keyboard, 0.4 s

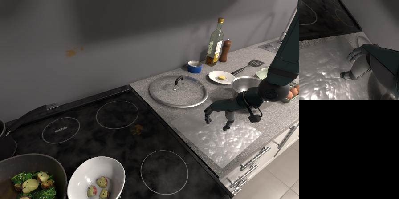R 264 488 475, 0 100 0, -77 1 63, 49, tips 15 15 125, 21 79 125, 4 79 125. Camera 518, 0 61 79, 100 0 0

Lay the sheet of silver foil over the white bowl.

> f5 w8 e1
